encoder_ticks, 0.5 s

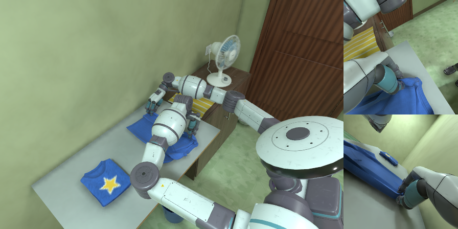R joints 110 39 -65 51 -49 76 98, 935 -256 34, 11 41 -91, 9 90 42, 0, tips 22 46 152, 30 67 155, 6 65 154. L joints 121 6 -82 90 94 -84 -9, 614 -223 37, -10 38 -92, 9 92 37, 1, tips 20 -46 153, 29 -66 155, 6 -69 153. Torso joints 287. Camera 267 518 970, 40 -61 -69, -84 -54 0
3302,2492,1307,2628,1490,2911,3160,0,22,46,152,30,67,155,6,65,154,3420,2118,1120,3067,3120,1089,1945,1,20,-46,153,29,-66,155,6,-69,153,287

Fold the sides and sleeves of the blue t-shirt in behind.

3302,2491,1307,2628,1490,2911,3160,42,21,26,153,30,90,155,6,90,155,3420,2118,1120,3067,3120,1089,1945,43,22,-26,153,30,-89,155,6,-90,155,287
